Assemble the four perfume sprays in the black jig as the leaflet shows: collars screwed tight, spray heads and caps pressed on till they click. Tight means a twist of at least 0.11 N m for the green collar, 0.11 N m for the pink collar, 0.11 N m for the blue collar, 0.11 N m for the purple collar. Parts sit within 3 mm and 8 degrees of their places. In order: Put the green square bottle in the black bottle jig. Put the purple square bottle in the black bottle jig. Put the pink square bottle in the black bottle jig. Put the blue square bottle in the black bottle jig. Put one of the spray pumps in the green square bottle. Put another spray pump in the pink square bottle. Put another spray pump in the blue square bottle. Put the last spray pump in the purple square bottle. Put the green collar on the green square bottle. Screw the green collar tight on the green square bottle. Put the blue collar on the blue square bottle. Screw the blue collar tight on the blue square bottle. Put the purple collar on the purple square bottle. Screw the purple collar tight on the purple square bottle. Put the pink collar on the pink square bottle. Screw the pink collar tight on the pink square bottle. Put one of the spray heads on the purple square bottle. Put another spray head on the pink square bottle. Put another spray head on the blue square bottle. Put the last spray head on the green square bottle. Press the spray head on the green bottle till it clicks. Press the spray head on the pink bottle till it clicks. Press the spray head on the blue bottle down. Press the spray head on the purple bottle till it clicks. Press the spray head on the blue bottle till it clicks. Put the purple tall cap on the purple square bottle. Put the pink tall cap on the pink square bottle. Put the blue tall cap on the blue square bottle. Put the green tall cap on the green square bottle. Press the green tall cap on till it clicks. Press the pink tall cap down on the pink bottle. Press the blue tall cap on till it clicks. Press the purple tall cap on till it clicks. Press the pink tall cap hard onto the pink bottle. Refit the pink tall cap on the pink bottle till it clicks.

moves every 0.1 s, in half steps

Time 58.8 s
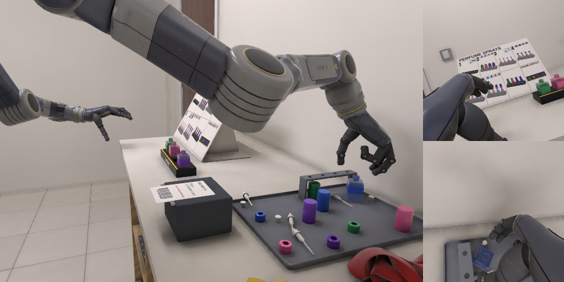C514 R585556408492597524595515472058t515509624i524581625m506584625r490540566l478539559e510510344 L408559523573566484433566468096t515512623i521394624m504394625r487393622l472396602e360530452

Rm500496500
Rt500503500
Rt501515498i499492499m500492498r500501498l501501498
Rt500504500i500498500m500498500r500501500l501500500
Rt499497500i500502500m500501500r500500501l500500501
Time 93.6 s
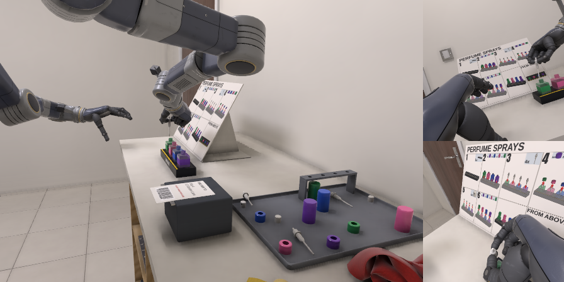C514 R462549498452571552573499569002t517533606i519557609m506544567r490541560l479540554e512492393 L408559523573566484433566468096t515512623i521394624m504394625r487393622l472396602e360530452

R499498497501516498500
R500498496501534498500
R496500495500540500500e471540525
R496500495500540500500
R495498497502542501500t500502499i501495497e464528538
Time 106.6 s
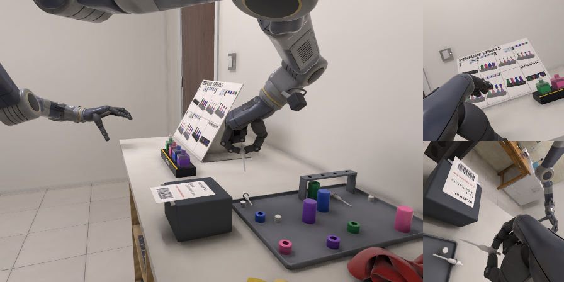C514 R516550408501595530400499505000t517535606i519555608m507545566r490542558l478541553e514476329 L408559523573566484433566468096t515512623i521394624m504394625r487393622l472396602e360530452

R435464597547526497500t501504498r499501498
R433474601548526496500
R433484602547526493500
R432492604546526490500
R432500604545524488500
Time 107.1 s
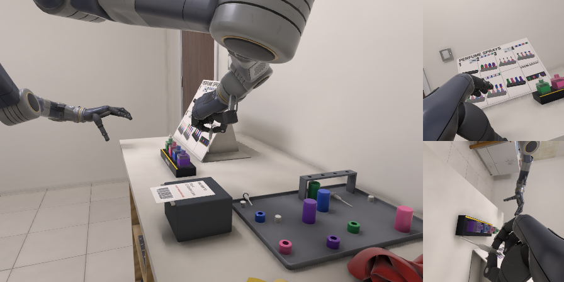C514 R497544439519573566405497530000t518535606i519555608m507545563r489543557l478542552e510488324 L408559523573566484433566468096t515512623i521394624m504394625r487393622l472396602e360530452

R433502601541524486500e505554541
R444502581532518490500e515530549
R458500559524512492500e522504552
R466504548518510491500e539464568
R463504544517508493500e554410612
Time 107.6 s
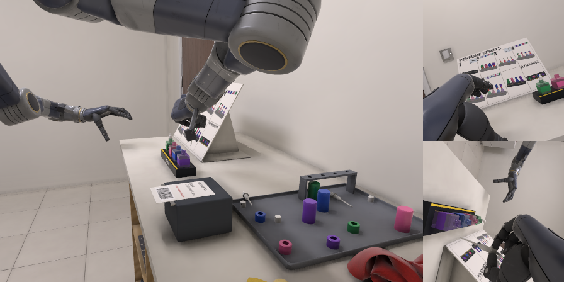C514 R486544459534553578409497542000t518535606i519555608m507545563r489543557l478542552e516490338 L408559523573566484433566468096t515512623i521394624m504394625r487393622l472396602e360530452

R456500558520510492500e547404656
R450500582524514488500e519462670
R445506591524516485500e494516657
R446508585520514488500e478538631
R453512568515510490500e473544599
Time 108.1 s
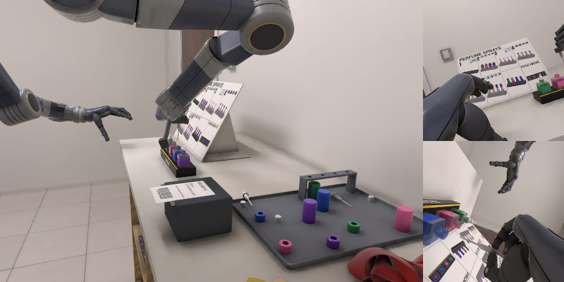C514 R473544481548534581415496552000t518535606i519555608m507545563r489543557l478542552e520482378 L408559524573566484433566467096t515512623i521394624m504394625r487393622l472396602e360530452

R464516551511506492500
R476514533506504497500
R488508514t500503499r500500499l500500499
Ri501496498
Rt499502500i500497499m500500501r500500501l501499501
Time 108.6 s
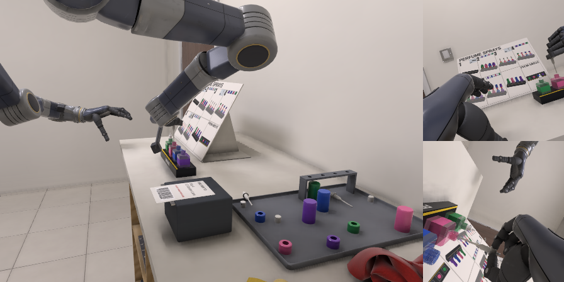C514 R469546487551529581416496554000t518535606i519555608m507545563r490543556l478542551e516489388 L408559523573566484433566468096t515512623i521394624m504394625r487393622l472396602e360530452

Rm500500503r500499503l501499502
Rt500502499l501499503
Ri501497498m500500503r500499502
R501498498
hold
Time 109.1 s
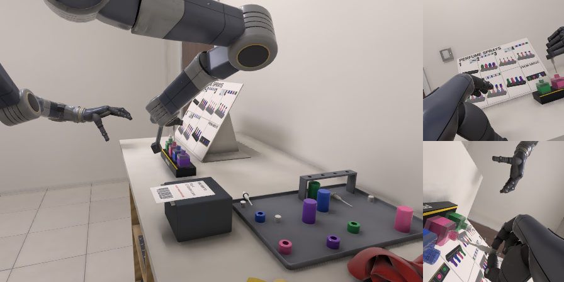C514 R469546487550530581416496554000t517534606i519555608m507544567r490541560l479540554e516489388 L408559523573566484433566468096t515512623i521394624m504394625r487393622l472396602e360530452

hold
hold
R499500497505500498500
R496502498510500498500
hold
R499500497504500500500
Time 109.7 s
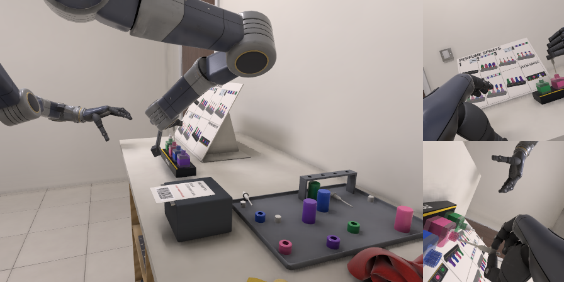C514 R469547487550526582416494553000t517534606i519555608m507544567r490541560l479540554e515492387 L408559523573566484433566468096t515512623i521394624m504394625r487393622l472396602e360530452

R499506497502500501500
R499514497
R499518497
R499522497
R498524499
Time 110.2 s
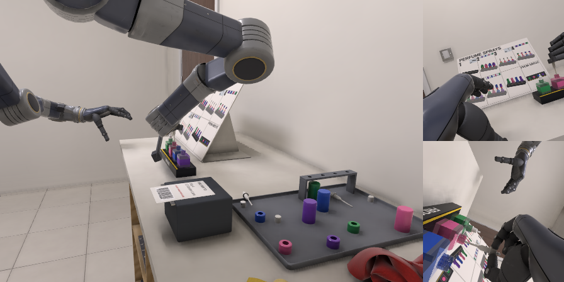C514 R469551487550525583416493553000t517534606i519555608m507544567r490541560l479540554e514496386 L408559523573566484433566468096t515512623i521394624m504394625r487393622l472396602e360530452

R498524499
R499526497
R499524497
R499520497
R499518497e494508508
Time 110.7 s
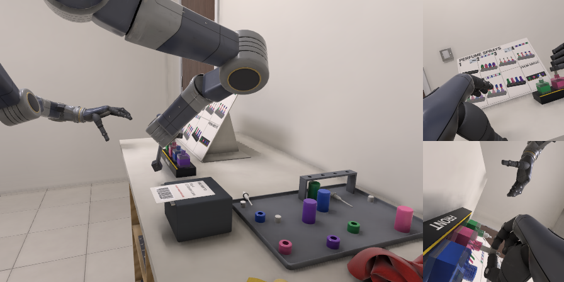C514 R469557487550525583416493553000t517534606i519555608m507544567r490541560l479540554e512500386 L408559523573566484433566468096t515512623i521394624m504394625r487393622l472396602e360530452

R499516497
R500512500
R500508500
R498506499
hold
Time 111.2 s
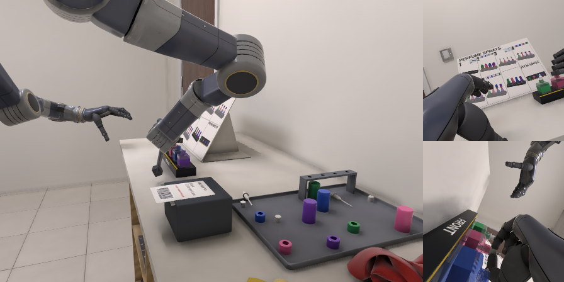C514 R469561487550525583416493553000t517534606i519555608m507544567r490541560l479540554e511502387 L408559523573566484433566468096t515512623i521394624m504394625r487393622l472396602e360530452

R499500497
hold
hold
R499498497i500498499r500500501
Rt500501500i500499500r500500501
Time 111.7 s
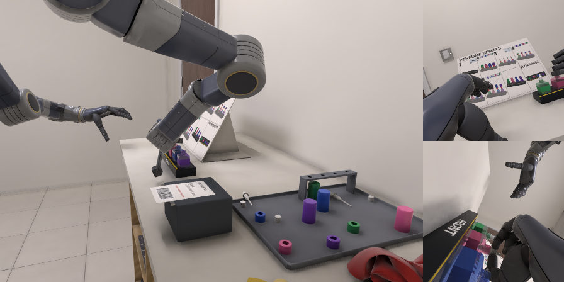C514 R469561487550526583416493553001t517534606i519555608m507544567r490541560l479540554e511502387 L408559523573566484433566468096t515512623i521394624m504394625r487393622l472396602e360530452

Rt500499500i500501500r500500499
R500494496t500497500i500502500r500500499
R506480476494498503500t500496500i500503499
R515466454485494508500t500495500i500504500
R535466430475488514500i499508500m500499503r500500502l500500502e544432421
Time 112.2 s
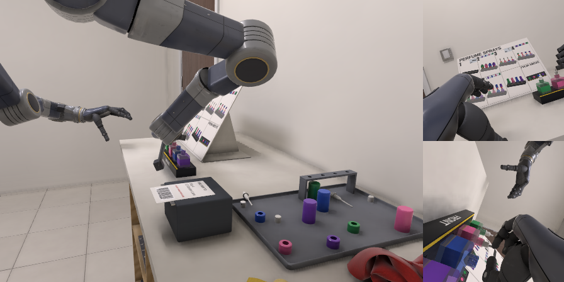C514 R471557480546534582414494551008t517529606i519560608m507544568r490541560l479540554e515496383 L408559524573566484433566467096t515512623i521394624m504394625r487393622l472396602e360530452

R548474417466484518500t500499500m500499505r500501503l500499504e542424395
R547484423465484515500m500500505r500500503
R538490441468486513500l501499503
R534494452468486513500m500500502r500500502
R542496450465486511500r500500502e473572384
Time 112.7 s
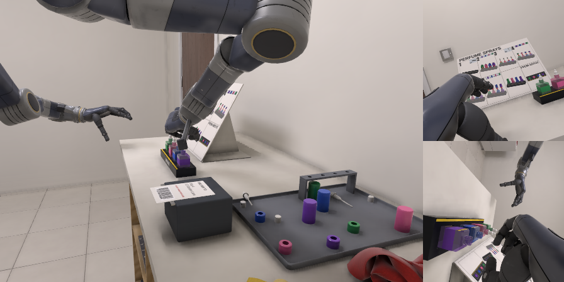C514 R482555462529563572408497540011t517529606i518565608m507544574r490541564l479539559e521486356 L408559523573566484433566467096t515512623i521394624m504394625r487393622l472396602e360530452

R556496437456484511500l500500501e476546417
R560494425447480515500r500499501e496488469
R560494425441476514500r500499501e513454509
R559494427440476511500e520438535
R556494428437476508500e519438553
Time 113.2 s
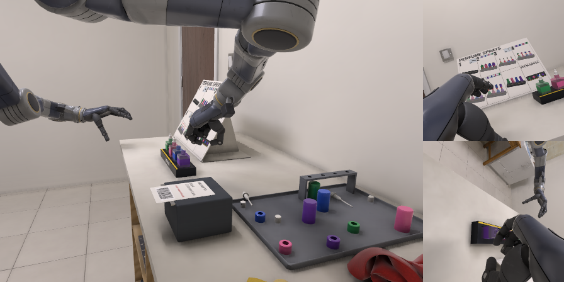C514 R497555441510593534402502521011t517529606i518565608m507543574r490540566l479539560e520484347 L408559523573566484433566467096t515512623i521394624m504394625r487393622l472396602e360530452

R557494426436476505500e516446565
R559496423438476501500e511450569
R560500421438476497500e507460573
R561506419440478493500
R557518422445480493500
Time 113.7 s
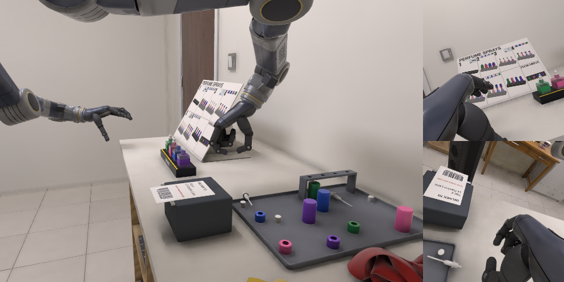C514 R514556417509598481400509497011t517529606i518565608m507543574r490540566l479539560e522472363 L408559523573566484433566468096t515512623i521394624m504394625r487393622l472396602e360530452

R544538437456482493500
R530554457467486494500
R517556477478490495500
R505546491488494496500
R499526497495498497500
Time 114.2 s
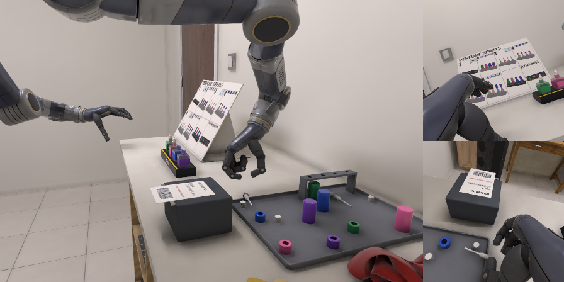C514 R520568409515591460402510485011t517529606i518565608m507543574r490540566l479539560e521478375 L408559523573566484433566468096t515512623i521394624m504394625r487393622l472396602e360530452

hold
hold
hold
hold
R497516501
R496532503502500501500
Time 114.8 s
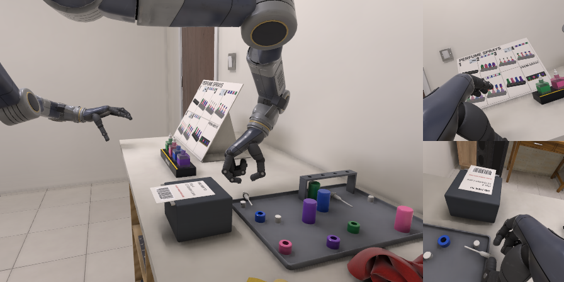C514 R520571409516590460402511485011t517529606i518565608m507543574r490540566l479539560e520480376 L408559523573566484433566468096t515512623i521394624m504394625r487393622l472396602e360530452

R496540503
R497538501
R498532499
R498524499
R496512498
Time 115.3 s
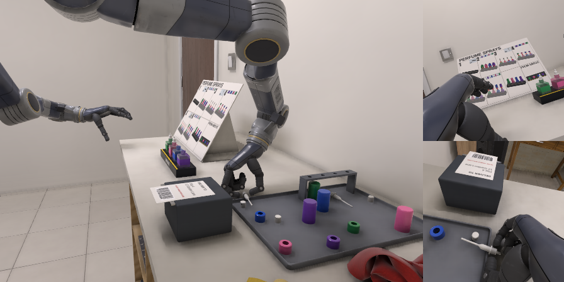C514 R520579409515591461402510485011t517529606i518565608m507543574r490540566l479539560e519487379 L408559523573566484433566468096t515512623i521394624m504394625r487393622l472396602e360530452

hold
hold
Rt500504500i500495500
Rt500505500
Ri500494500
Ri500494500
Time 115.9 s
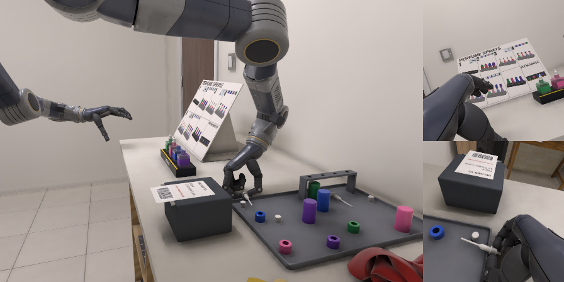C514 R520580409515591461402510485004t517533607i518560608m507543574r490540566l479539560e519487379 L408559523573566484433566468096t515512623i521394624m504394625r487393622l472396602e360530452

Rt500501500i501494500
Rt500502500i501494500
Rt500499500i500499499
R498500499t501501498i501498497m499500499r500500499l500500499
Rt501504497i501496496m500500497r500500497l501500497
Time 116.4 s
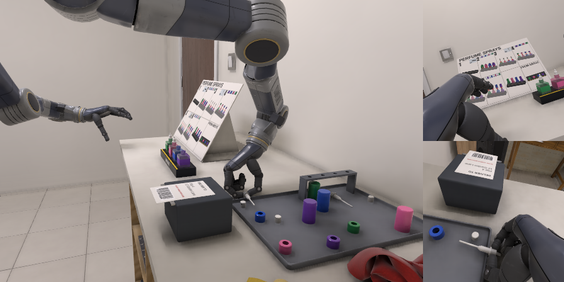C514 R520580409515591461402510486001t517533607i519556608m506544574r490540565l479539559e519487379 L408559523573566484433566468096t515512623i521394624m504394625r487393622l472396602e360530452

Ri501496498
Ri500496499m500500497r500500497l501501497
Rm500500497r500500497l501500497
Rm500500497l500500498
Ri501495498m500500497r500500497l500500498
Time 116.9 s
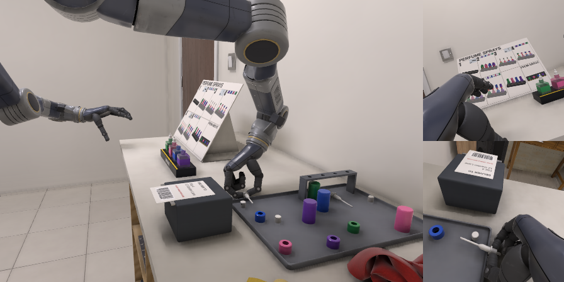C514 R520580409515591461402510485000t518535606i519555608m507544569r490540561l479539555e519487379 L408559523573566484433566468096t515512623i521394624m504394625r487393622l472396602e360530452

hold
R497482501502500501500m500500497r500501497l500501498
R492454507506500501500
R484430518514504503500m500500497l500501498
R471416534529506506500
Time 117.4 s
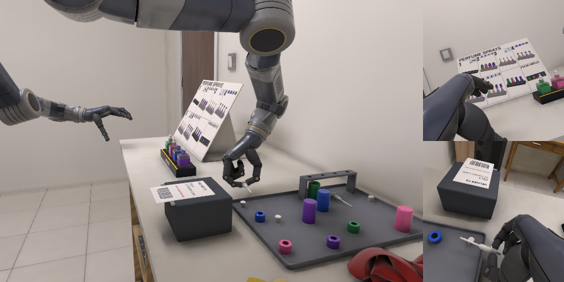C514 R518571412514593466401510487000t518535606i519555608m507544565r490541557l479540552e521481375 L408559523573566484433566468096t515512623i521394624m504394625r487393622l472396602e360530452

R459412548544510507500m500501498r499501499l500501499
R449418559556512509500
R446428564562514510500
R445438566566514508500i501495497r500502499
R444448568567514506500
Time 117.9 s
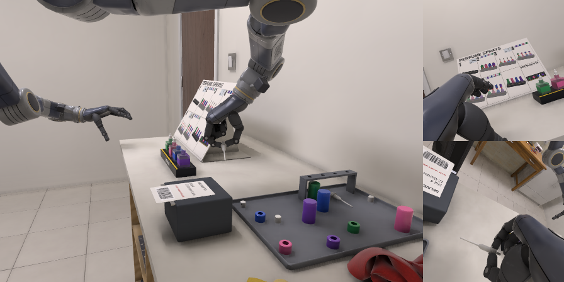C514 R506552428506599508400506500000t518535606i519555608m507545563r490542556l478541551e522474354 L408559523573566484433566468096t515512623i521394624m504394625r487393622l472396602e360530452

R440462570568514504500
R439474574569514502500
R437484577568514500500
R434492583567514497500
R429500587566514494500
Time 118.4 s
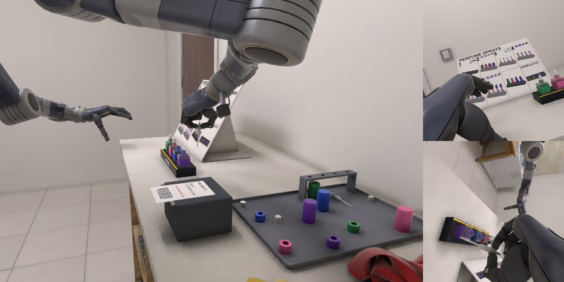C514 R488544452511573568401499516000t518535606i519555608m507545563r490543556l478541551e516491341 L408559523573566484433566468096t515512623i521394624m504394625r487393622l472396602e360530452

R430504585557512494500
R437508577546510495500
R447512562532506494500
R460518547520504497500
R474518527513502498500
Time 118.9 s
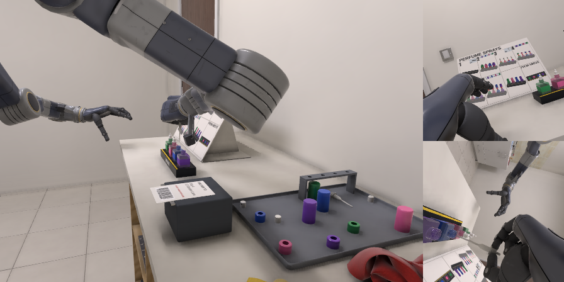C514 R474545472520543588403496523000t518535606i519555608m507545563r490543556l478541551e509512348 L408559523573566484433566468096t515512623i521394624m504394625r487393622l472396602e360530452

R488510510
hold
hold
hold
R496500498506500497500
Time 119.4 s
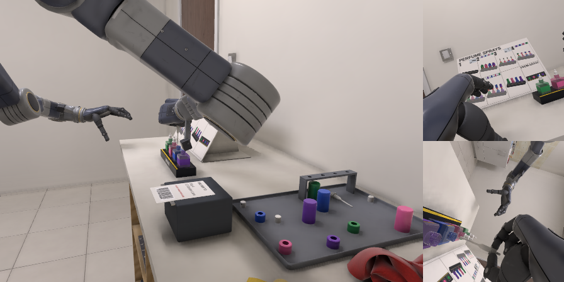C514 R473546473520540589403496523000t518535606i519555608m507545563r490543556l478541551e507515348 L408559523573566484433566468096t515512623i521394624m504394625r487393622l472396602e360530452

R496502498513500493500
R497502496514500491500
R498502495514500491500
R497502496
R499504497
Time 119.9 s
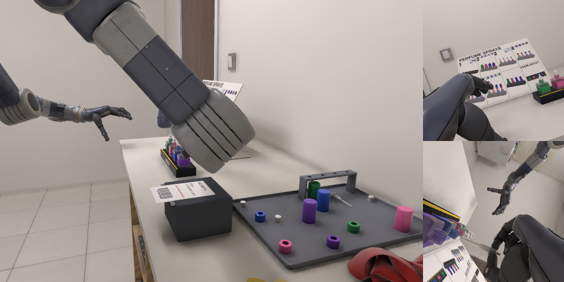C514 R473546473522529593403500523000t518535606i519555608m507545563r490543556l478541551e498524344 L408559523573566484433566468096t515512623i521394624m504394625r487393622l472396602e360530452

R498510499
R498514499
R499518497
R499522497
R499524497
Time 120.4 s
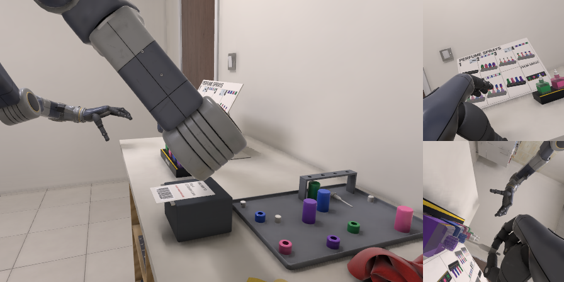C514 R473551473522529593403500523000t518535606i519555608m507545563r490543556l478541551e495527344 L408559523573566484433566468096t515512623i521394624m504394625r487393622l472396602e360530452

R499526497e472526501
R498524499e472524501
R498524499e478516502
R499520497e483512502
R499518497e486510504
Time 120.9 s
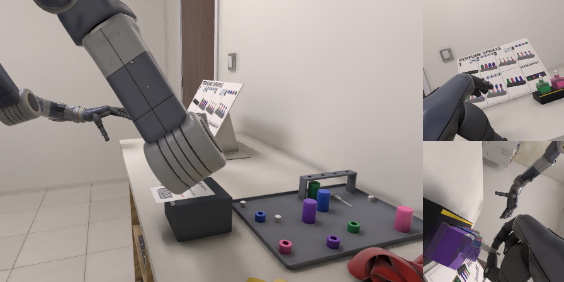C514 R473558473522529593403500523000t518535606i519555608m507545563r490543556l478541551e488533344 L408559523573566484433566468096t515512623i521394624m504394625r487393622l472396602e360530452

R498516499e489508503
R498514499e491506504
R499510497e494506503
R499506497e496504503
Re499502502
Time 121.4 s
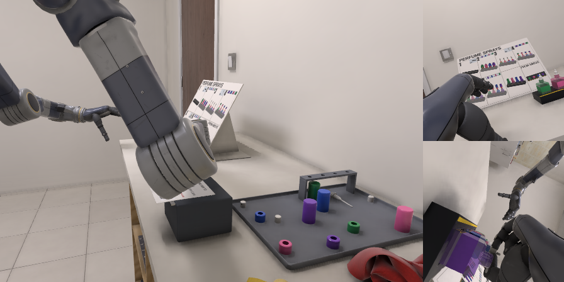C514 R473561473522529593403500523000t518535606i519555608m507545563r490543556l478541551e485534344 L408559523573566484433566467096t515512623i521394624m504394625r487393622l472396602e360530452

hold
hold
R501498498t500501500i501497499
Rt501500500i500499500
R499496497t500498500i500501500
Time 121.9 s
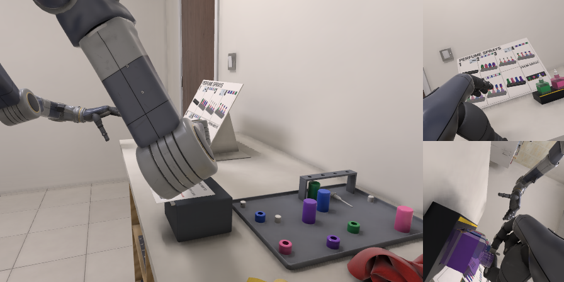C514 R473561473522529593403500523001t518534606i519555609m507545563r490543556l478541551e486534344 L408559523573566484433566468096t515512623i521394624m504394625r487393622l472396602e360530452

R497492496t500497499i500503499
R499472486497506501500t500496501i500504499
R501454473493512501500t499500500i500501500
R515462467491518504500t500496500i499507500m500499505r500499502l500499503
R534482466488520505500t500498500m500499506r500498506
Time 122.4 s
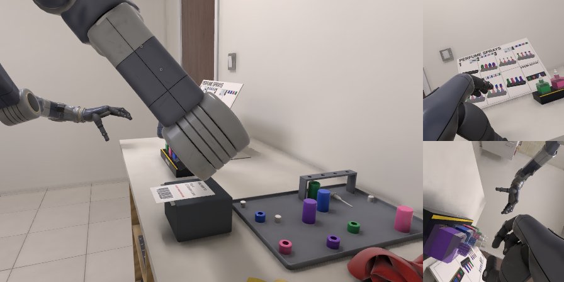C514 R475554467531535588406499533008t518530606i519562608m507544566r490543557l478541553e496525340 L408559523573566484433566468096t515512623i521394624m504394625r487393622l472396602e360530452

R545492467488520505500i499505500m500500506r500499504l501497504
R542494468488520505500m500500506r500498506l501499504
R541494470487524507500m500500505l501499504e601346549
R544494471486526509500l500501503e576358553
R547496471486526506500r500500502l500500502
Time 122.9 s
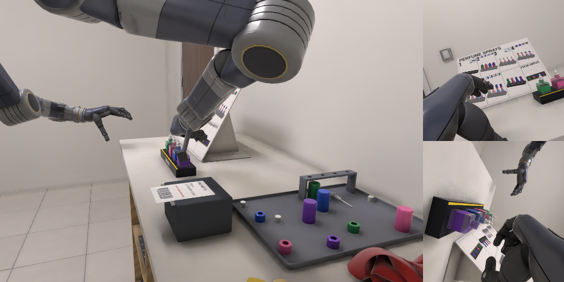C514 R489553459546548575415499552010t518529606i518565608m507544573r490540564l478539558e517493345 L408559523573566484433566467096t515512623i521394624m504394625r487393622l472396602e360530452

R545494470486528509500i500499500m500500501r500500502
R560494459482538513500t500501500
R576494450476550519500
R583492449475556525500
R582492451478558529500t499500500e497404528
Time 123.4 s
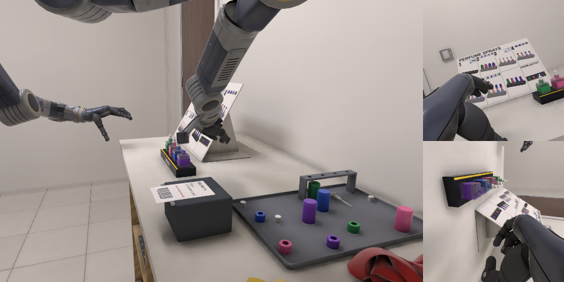C514 R508552446560569541444500583009t518530606i518564608m507544574r490540566l478539559e521468351 L408559523573566484433566468096t515512623i521394624m504394625r487393622l472396602e360531452

R580494452481558531500t499501500
R576494454486556531500
R548496469492536520500e493478492
R517498489496514507500e501524469
Re503544465
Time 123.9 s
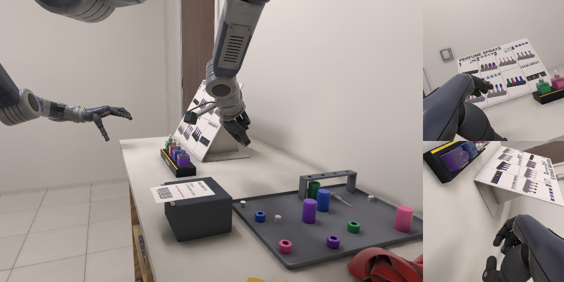C514 R521552438555582515474500596008t517530607i518564608m507544574r490540566l478539559e520458349 L408559523573566484433566468096t515512623i521394624m504394625r487393622l472396602e360530452

R498498499500500500500e500548466
Re498548465
Re495554466
R498498499e493558467
Re490560468
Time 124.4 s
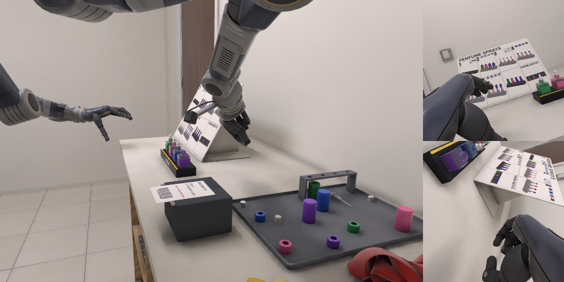C514 R521552438555582515474500596008t517530606i518564608m507544574r490540566l478539559e519471339 L408559523573566484433566468096t515512623i521394624m504394625r487393622l472396602e360530452

R515498490499510506500i500499500e490540472
R547496471497534519500
R572496457498552530500t500501500
R582496453499556536500
R583496449503556538500
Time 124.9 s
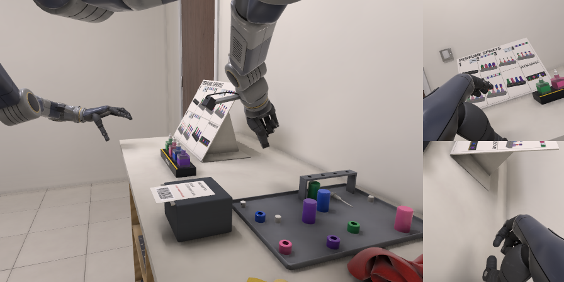C514 R534552429539592498506500600007t517531607i518563608m507544574r490540566l478539559e517470333 L408559523573566484433566468096t515512623i521394624m504394625r487393622l472396602e360530452

R584496447506558535500
R585496445510558532500
R587498442515558533500e493490487
R591498439517558532500
R593498436521558529500
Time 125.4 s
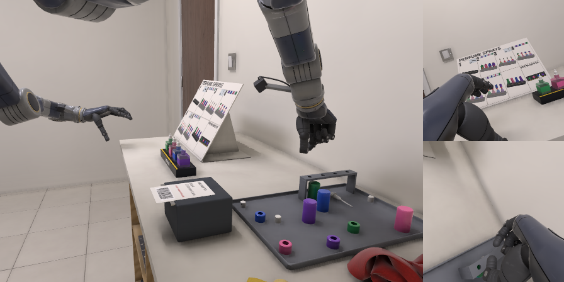C514 R560552413502600498562500579007t517531607i518563608m507544574r490540566l478539559e514466329 L408559523573566484433566468096t515512623i521394624m504394625r487393622l472396602e360530452

R594508434523556526500
R591526435525552522500e490562481
R574548446523546517500e494564495
R546566463519538512500e497562505
R523572478514528507500e497556510
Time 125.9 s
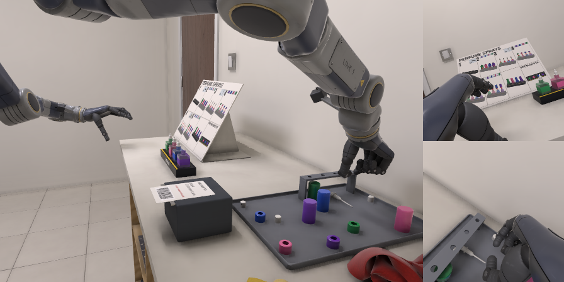C514 R579564400488597521589501546007t517531607i518563608m507544574r490540566l478539559e512482324 L408559523573567484433566468096t515512623i521394624m504394625r487393622l472396602e360530452

R507562490510518503500
R502540496504510500500
R498518499
hold
hold
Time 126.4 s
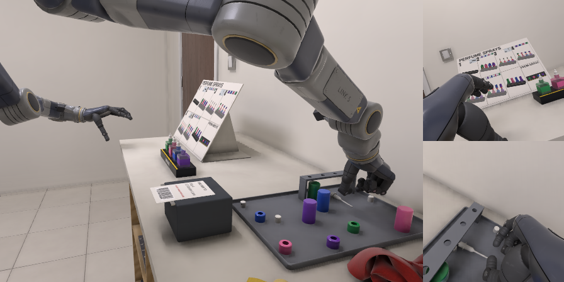C514 R580572399488596525592501540007t517531607i518563608m507544574r490540566l478539559e511489326 L408559523573566484433566468096t515512623i521394624m504394625r487393622l472396602e360530452

hold
hold
hold
R497496501
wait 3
R495512506
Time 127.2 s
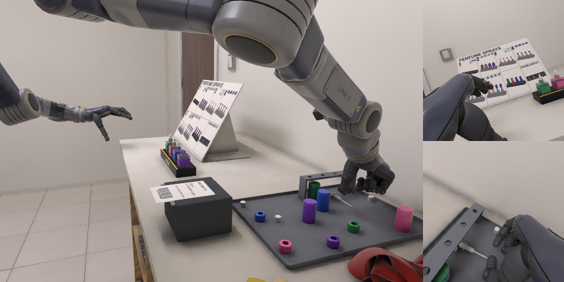C514 R580572400489596525592501540007t517531607i518563608m507544574r490540566l478539559e511489326 L408559523573566484433566468096t515512623i521394624m504394625r487393622l472396602e360530452

R492528511
R489536517
R488534519
R487526525503500499500
R485514528e511496522
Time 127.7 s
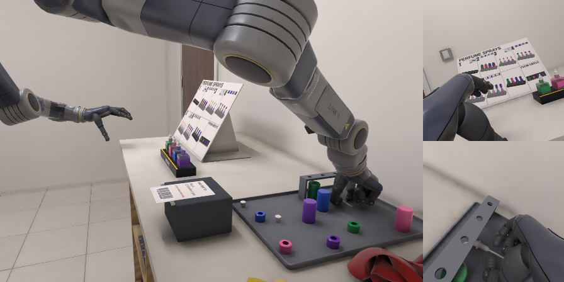C514 R577581405488596526592500540007t517531607i518563608m507544574r490540566l478539559e512494330 L408559523573567484433566468096t515512623i521394624m504394625r487393622l472396602e360530452

R485506528e516486525
R488502523e512488520
R491502513e507496513
Rt501499501e503500506
hold
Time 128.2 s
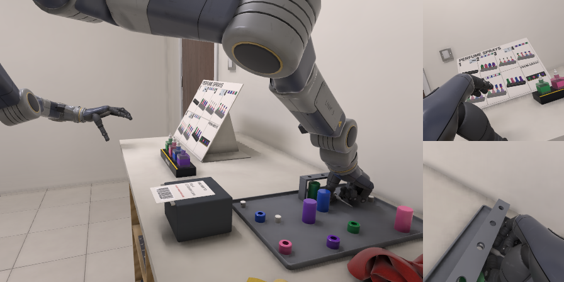C514 R576581409489596526592500540006t517532606i518563608m507544574r490540566l478539559e514491334 L408559523573566484433566468096t515512623i521394624m504394625r487393622l472396602e360530452

hold
R496500500
R496498500t501503501i500496500
Rt500504500i500495500
R498498499t500504500i500495500
Rt500503500i501495500
